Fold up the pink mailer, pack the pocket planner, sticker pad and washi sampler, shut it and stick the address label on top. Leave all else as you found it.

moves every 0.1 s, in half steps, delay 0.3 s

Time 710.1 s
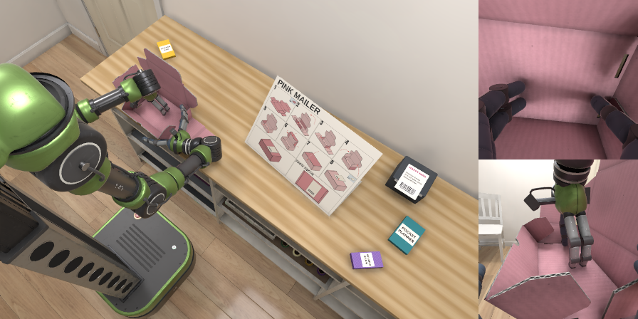C562 R426765431438504578576479561126t500407633i512593634m488593634e432716337 L415776459514598513423502564080t500549645i512452646m488453647e346717398

R504506500498500502500m500487509
R508504501t500511507i500487508m500489507
R508506501t500498498i500486506m500484509
R510504501496500502500i500486504m500485508
R510504501m500486507
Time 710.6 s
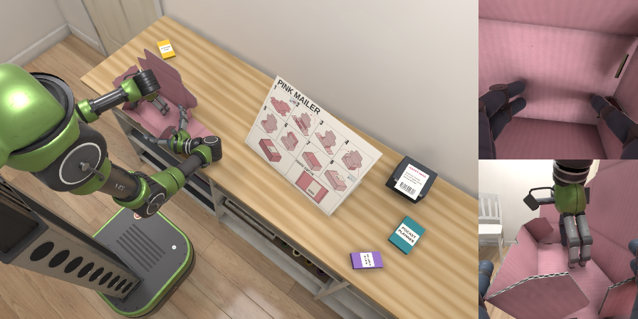C562 R427765431438504578576478561126t500417641i512584641m488588638e433715338 L415776459514598513423502564080t500549645i512452646m488453647e346717398

R510504501i500493501m500486505
R510504503t500497499i500494501m500486504
R508504503t500497499i500495500m500489503
R508504503t500498499m500490502
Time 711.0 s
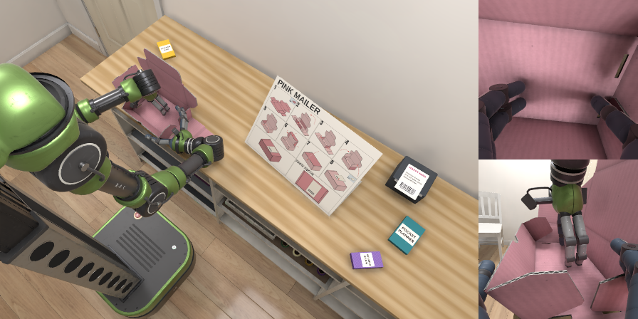C562 R429765431438505578576477561126t500414638i512569646m488580643e434715338 L415776459514598513423502564080t500549645i512452646m488453647e346717398

R508504503m500491502
R508504503m500491502
R506504502494500504500t500504502i500498500m500496502
R506504504t500508504i500494501m500493502
